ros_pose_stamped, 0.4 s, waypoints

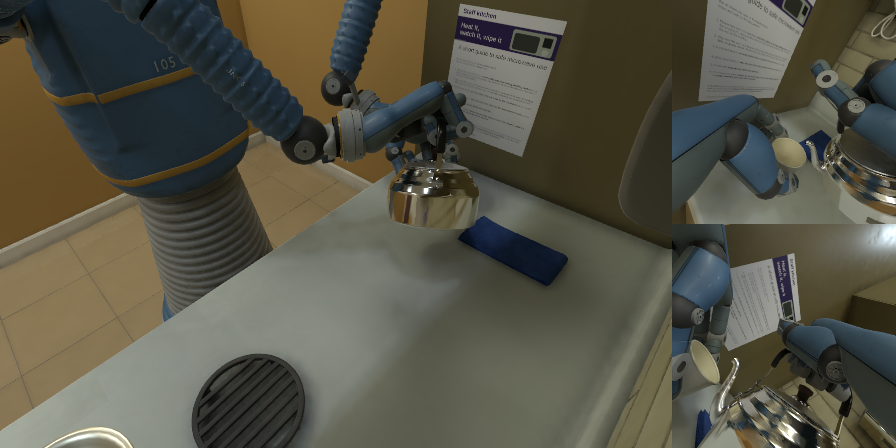R 852 238 184, 75 42 -51, 4 74 68, 0, tips 90 159 124, 40 74 91, 9 70 86, -21 66 75. L 743 271 59, 70 -41 -59, -50 -87 0, 54, tips 26 -32 198, 42 -112 200, 11 -112 200, -19 -65 104. Camera 1126 -358 563, -56 50 -66, 70 71 -6
right_pose: {position: {x: 0.8521, y: 0.2383, z: 0.1835}, orientation: {x: 0.169, y: 0.851, z: 0.322, w: 0.378}}
right_gripper: {position: 0.0000}
right_thumb: {thumb_x: 0.0899, thumb_y: 0.1588, thumb_z: 0.1239}
right_index: {index_x: 0.0402, index_y: 0.0737, index_z: 0.0908}
right_middle: {middle_x: 0.0090, middle_y: 0.0705, middle_z: 0.0856}
right_ring: {ring_x: -0.0215, ring_y: 0.0663, ring_z: 0.0747}
left_pose: {position: {x: 0.7434, y: 0.2707, z: 0.0585}, orientation: {x: 0.861, y: -0.230, z: 0.438, w: 0.119}}
left_gripper: {position: 0.0535}
left_thumb: {thumb_x: 0.0265, thumb_y: -0.0324, thumb_z: 0.1984}
left_index: {index_x: 0.0418, index_y: -0.1118, index_z: 0.1998}
left_middle: {middle_x: 0.0115, middle_y: -0.1119, middle_z: 0.1998}
left_ring: {ring_x: -0.0185, ring_y: -0.0648, ring_z: 0.1037}

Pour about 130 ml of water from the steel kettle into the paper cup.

right_pose: {position: {x: 0.8522, y: 0.2371, z: 0.1856}, orientation: {x: 0.167, y: 0.858, z: 0.311, w: 0.373}}
right_thumb: {thumb_x: 0.0898, thumb_y: 0.1588, thumb_z: 0.1239}
right_index: {index_x: 0.0405, index_y: 0.0758, index_z: 0.0900}
right_middle: {middle_x: 0.0089, middle_y: 0.0725, middle_z: 0.0859}
right_ring: {ring_x: -0.0224, ring_y: 0.0685, ring_z: 0.0742}
left_pose: {position: {x: 0.7436, y: 0.2705, z: 0.0593}, orientation: {x: 0.861, y: -0.230, z: 0.438, w: 0.119}}
left_gripper: {position: 0.0507}
left_thumb: {thumb_x: 0.0266, thumb_y: -0.0346, thumb_z: 0.1982}
left_index: {index_x: 0.0417, index_y: -0.1117, index_z: 0.1996}
left_middle: {middle_x: 0.0114, middle_y: -0.1103, middle_z: 0.1999}
left_ring: {ring_x: -0.0185, ring_y: -0.0649, ring_z: 0.1034}
